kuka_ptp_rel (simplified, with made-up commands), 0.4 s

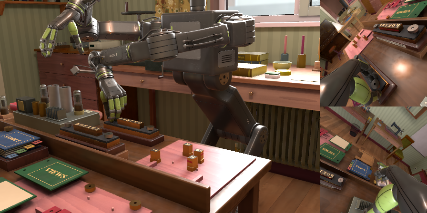R joints 93 27 -65 92 -120 98 -125, 562 -106 289, 0 0 -100, 100 0 0, 96, tips 15 -12 123, 21 106 124, 4 106 125, -13 107 122, -28 104 102. L joints 84 -12 -100 69 76 -115 161, 441 -45 50, 0 1 -100, -16 -99 -1, 26, tips 15 -26 125, 24 -68 126, 7 -65 125, -10 -41 66, -21 -39 59. Torso joints 378. Base. Camera 1054 902 375, -65 -72 -25, -74 67 -3

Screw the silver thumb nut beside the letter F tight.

R: PTP_REL {A1 -0.03, A2 0.05, A3 0.01, A4 -0.05, A5 0.01, A6 -0.06, A7 -0.07}
L: PTP_REL {A1 0.60, A2 0.86, A3 -1.01, A4 3.41, A5 -2.09, A6 1.44, A7 -3.29}
L: GRIP(5.1)
L: SET_thumb({thumb_x 0.8, thumb_y -3.2, thumb_z 0.2})
L: SET_index({index_x 0.0, index_y 9.0, index_z 0.0})
L: SET_middle({middle_x 0.3, middle_y 9.7, middle_z 0.7})
